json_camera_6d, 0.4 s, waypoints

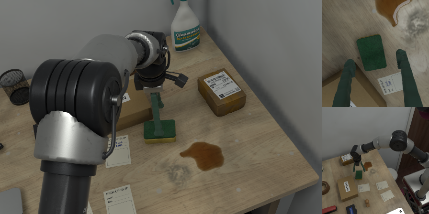R -6 31 992, 10 64 76, 0 76 -64, 84. Camera 862, -9 -65 -75
{"arm": {"position": [-0.006, 0.031, 0.992], "rotation": [0.995, -0.061, -0.073, -0.001, 0.765, -0.644], "gripper": 0.084}}

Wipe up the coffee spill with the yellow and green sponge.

{"arm": {"position": [-0.003, 0.046, 1.012], "rotation": [0.995, -0.061, -0.073, -0.001, 0.765, -0.645], "gripper": 0.084}}
